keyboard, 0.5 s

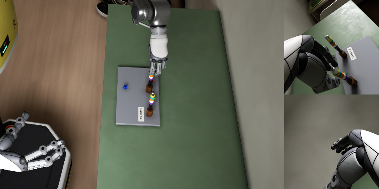R -166 886 533, 63 -7 77, 77 4 -63, 104, tips 9 -10 133, 25 112 135, 7 113 135, -11 113 131. L 154 1281 1082, -1 100 2, -16 -3 99, 22, tips 15 -31 134, 26 -69 136, 6 -70 135, -11 -44 71. Base. Camera 1444, 7 80 59, 100 -9 0

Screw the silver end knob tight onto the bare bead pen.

L> a1 s2 q56 x10 thumb 1 -5 0 index -1 8 -1 middle 0 6 0
